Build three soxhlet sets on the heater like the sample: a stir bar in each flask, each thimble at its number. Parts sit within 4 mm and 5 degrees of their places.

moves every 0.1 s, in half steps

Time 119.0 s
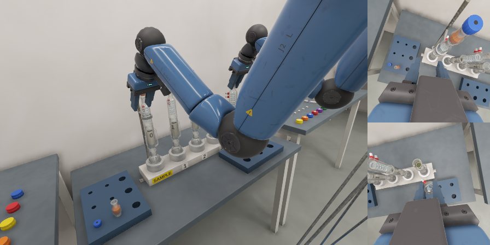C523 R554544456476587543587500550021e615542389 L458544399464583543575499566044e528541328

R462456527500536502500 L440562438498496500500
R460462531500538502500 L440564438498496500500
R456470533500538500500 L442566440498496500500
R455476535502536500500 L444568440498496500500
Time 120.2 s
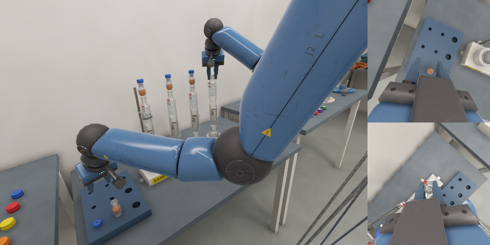C523 R534535471503586550600500494021e590524402 L424595361463585537570500572044e522542313

L477588460498498498500
L480578467498498498500
L488562477498498500500
L493542485498498500500
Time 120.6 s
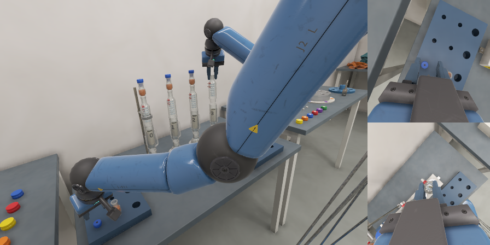C523 R534535471502586550600500495021e590524402 L420611354464586535569499572044e515539313

L499526492
L498514496
L500506498
hold
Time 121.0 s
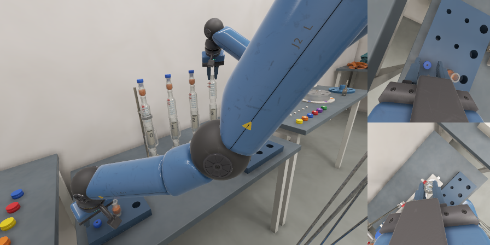C523 R534535471502586550600500495021e590524402 L420617352464587535569499573044e513538313

hold
R500510500 L502510500
R500522500 L502520500
R500528500 L500520500
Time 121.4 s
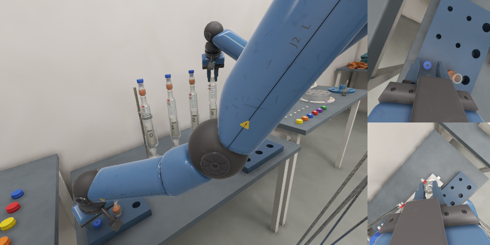C523 R534538471503586550600500494021e591525402 L420619352464587535569499573044e512537313

R500528500 L498518498
R500524500 L500514498
R500516500 L500508500
L500502500
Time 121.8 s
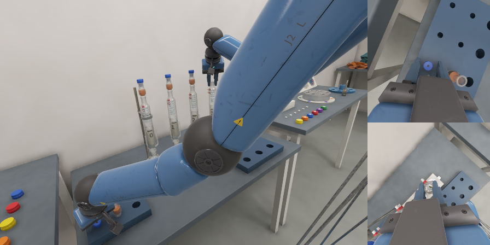C523 R534543471503586550600500494021e592526401 L419622352464587535569499573044e510536314

hold
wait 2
R500502500500500500521 L500500500500500500469
hold
hold
